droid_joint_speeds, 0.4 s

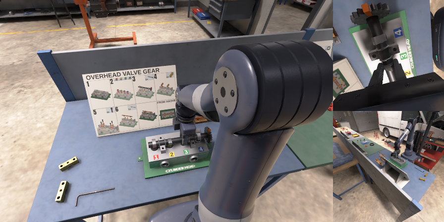R joints 2 18 108 0 57 88, 386 -9 103, -6 0 -100, -100 0 6, 28. Torso joints 499. Base. Head -11 46. Camera 20 137 666, 68 -14 -72, -20 -98 0

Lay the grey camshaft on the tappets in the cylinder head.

[0.00, 0.02, 0.01, 0.00, -0.03, 0.00, 0.61, 0.000, 0.000, 0.000, 0.000, 0.00, 0.00]
